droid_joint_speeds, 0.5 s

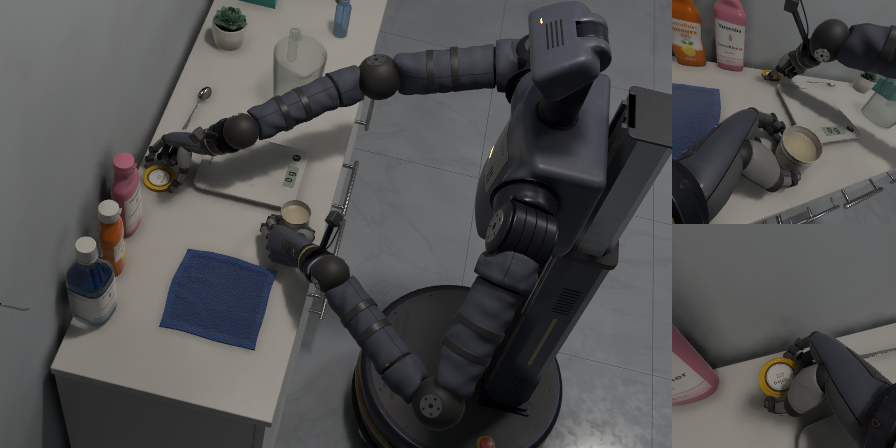R joints 72 -4 -84 36 33 -46 108, 783 46 13, 33 47 -82, 82 -57 0, 43, tips 17 8 124, 16 88 125, 7 44 70, -10 40 62, -21 39 56. L joints 12 47 -31 118 55 -37 56, 483 102 23, 0 -80 -60, -100 1 -1, 50, tips 15 -13 124, 23 -80 125, 6 -76 125, -10 -41 64, -21 -39 58. Torso joints 618. Camera 344 1295 1632, 3 -61 -79, -97 -20 12

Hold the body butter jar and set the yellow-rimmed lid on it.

[0.03, 0.11, 0.02, 0.22, -0.01, -0.08, 0.01, 0.71, 0.000, 0.000, 0.000, 0.000, 0.000, -0.002, 0.000, 0.000, -0.010, 0.000, 0.001, -0.007, -0.001, 0.001, -0.007, -0.01, 0.00, 0.00, 0.01, -0.01, 0.00, 0.01, 0.64, 0.000, -0.005, -0.002, -0.001, 0.009, -0.002, 0.000, 0.009, -0.003, -0.002, 0.001, -0.012, -0.001, -0.001, -0.006, 0.000]
